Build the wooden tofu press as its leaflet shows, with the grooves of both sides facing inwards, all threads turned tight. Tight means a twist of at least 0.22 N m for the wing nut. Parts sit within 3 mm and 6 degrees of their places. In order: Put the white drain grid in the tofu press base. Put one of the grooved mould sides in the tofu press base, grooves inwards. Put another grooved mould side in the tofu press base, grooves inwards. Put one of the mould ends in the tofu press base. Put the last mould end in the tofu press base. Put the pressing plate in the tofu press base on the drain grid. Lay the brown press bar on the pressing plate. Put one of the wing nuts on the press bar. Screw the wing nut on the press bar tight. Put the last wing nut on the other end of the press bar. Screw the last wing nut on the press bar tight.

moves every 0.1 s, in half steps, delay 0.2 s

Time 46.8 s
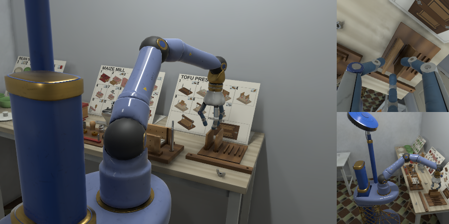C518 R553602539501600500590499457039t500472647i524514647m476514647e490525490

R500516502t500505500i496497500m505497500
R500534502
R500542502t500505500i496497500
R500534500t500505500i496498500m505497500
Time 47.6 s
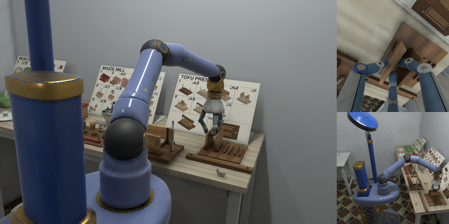C518 R553611539501600500590499457020t500482646i516509646m485509646e490527492

Rt500499501i502501502m499501502
Rt500504501i497499501m503498501
Ri496498500
Rt500505500i496498500m505497500
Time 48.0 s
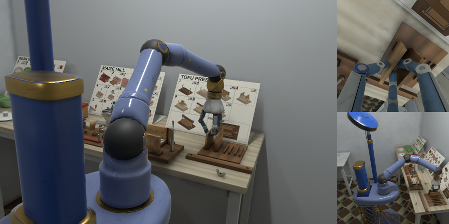C518 R553611539501600500590499457018t500483646i515509646m486508647e490527492

Rt500501500i496497500m501499500
Ri496497500
Ri495497500
Ri495496499
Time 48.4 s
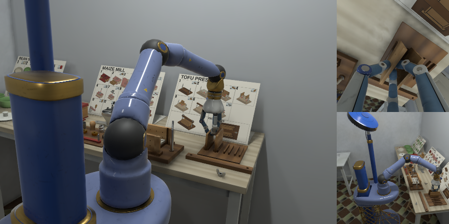C518 R553611539501600500590499457012t500485647i511507647m488507647e490527492

Rt500501499i494496499
Rt500506498i494496497m506496497
Rt500517492i482489487m519489488
Rt500527483i471482473m530482475
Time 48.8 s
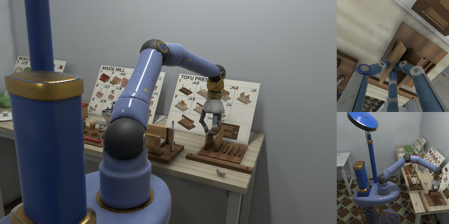C518 R553611539501600500590499457008t500485647i506505647m489506647e490527492

R500496500t500533476i467478463m533479467
R500480500t500532477i468478465m533480467
R500458498i467478465
R496430496
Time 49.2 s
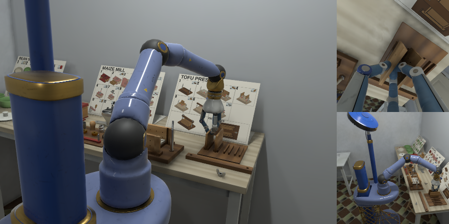C518 R553610539501600500590499457002t500488646i503505645m494505645e490527492

R488408497
R471396493
R455394486e463456465
R438400480
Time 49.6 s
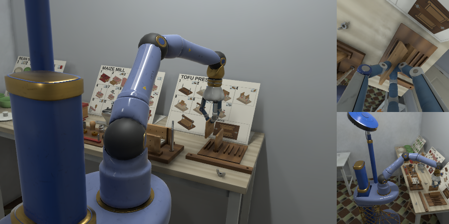C518 R550592538501600501590499457002t500488646i503505645m494505645e487520486

R421410475
R409426468
R398444465498502500500
R390466462
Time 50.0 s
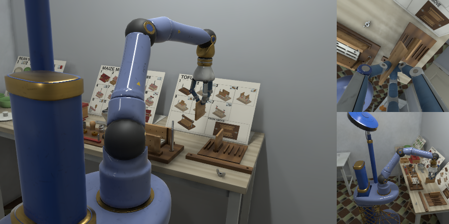C518 R535573533501600501590499457002t500488646i503505645m494505645e476509475

R388484462
R396510463500500500500
R409534468500502500500
R429556474
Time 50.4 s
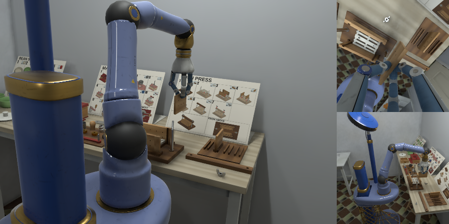C518 R513570526502600502590499456002t500488646i503505645m494505645e467499457

R452566482
R475560490e486504503
R489546495e487506511
R496524498
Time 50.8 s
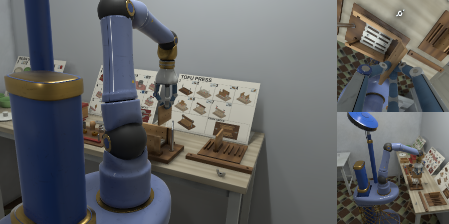C518 R502582522502600501590499455002t500488646i503505645m494505645e464497452

R498508498
hold
hold
R500508500498496502500
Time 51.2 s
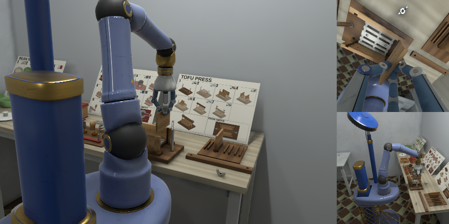C518 R501586522501600501589499455002t500488646i503505645m494505645e464498453

R500516500498494502500
R502516500
R502510500
R500508500
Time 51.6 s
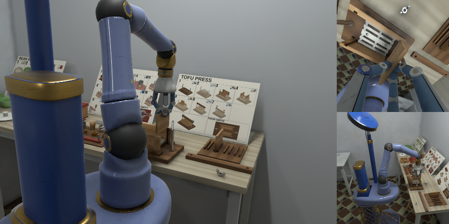C518 R501588522501600501591500458002t500488646i503505645m494505645e463498455

R500512500
R500518500
R500526500
R500534500
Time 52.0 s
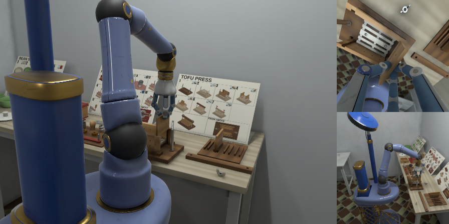C518 R501591522501600501591500458002t500488646i503505645m494505645e463499456

R502540500
R500544498
R500546498
R502542500500500500500
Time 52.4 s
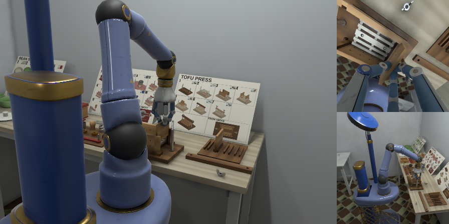C518 R501599522501600500591500458002t500488646i503505645m494505645e462501460

R502534500
R500524500
R500518500
hold
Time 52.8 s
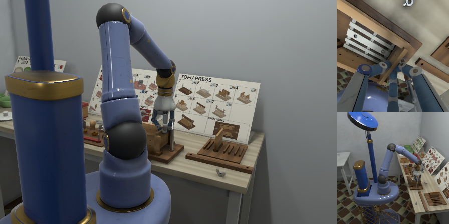C518 R501606522501600500591500458002t500488646i503505645m494505645e461503464

hold
hold
Rt500524485i474482475m526483477
R500496500t500509496i490493493m510494494
Rt500499500i501500500m500501500
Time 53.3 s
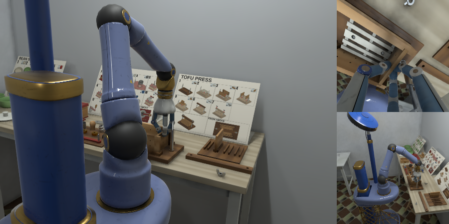C518 R501608522500600500591500458002t500488646i503505645m494505645e461503465

Rt500499500i501501500m499501500
Rt500499499i501500499m499500499
Rt500499499i501500499m499500499
Rt500495499i506502500m495502500
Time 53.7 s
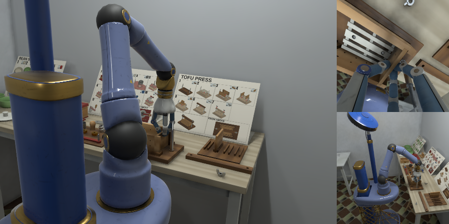C518 R501608522501600500591500458007t500485647i506507646m492507645e461503464

Rt500488500i514506501m489505501
Rt500488500i516506501m488506501
Rt500494501i511504501
Rm495502501
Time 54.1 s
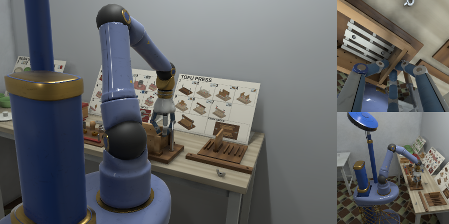C518 R501607522501600500591500458023t500477646i514510646m485510645e461503464

R500494500t500500501i503501500m496502501
R500476500m497501501
R502450500i502501500
R508418501t500500499
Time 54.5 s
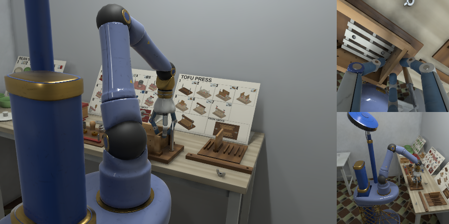C518 R501607522501600500591500458037t500473647i522513646m478513646e461502463

R518400504e509484469
R539410510
R564430516
R594458521
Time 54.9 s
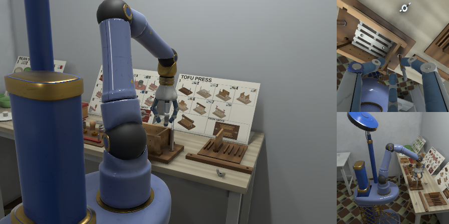C518 R503592522501600501591500458039t500473646i524514646m476514647e463499458

R615484526
R625512529
R629530528
R627546526
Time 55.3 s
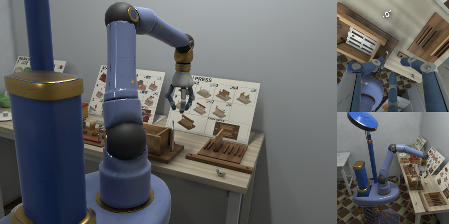C518 R524582527500600500591500458039t500473646i524514646m476514647e472505470

R623556525
R613564524502502498500
R598566519
R570558514
